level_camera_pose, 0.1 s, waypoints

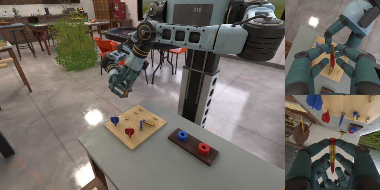R -84 340 570, 45 36 -82, 78 29 56, 8, tips 19 -12 131, 19 12 130, -19 12 130, -19 -12 130. L -71 282 564, -42 89 16, 38 2 92, 15, tips 19 15 131, 19 -15 131, -19 -15 131, -19 16 131. Base. Camera 487, -1 53 85, 100 2 0
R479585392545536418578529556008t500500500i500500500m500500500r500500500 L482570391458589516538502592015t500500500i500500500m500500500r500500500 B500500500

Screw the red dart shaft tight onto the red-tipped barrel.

R479585393545536418578529556000t500515493i500475486m500477488r500523488 L482571387457589516467468589015i500500499
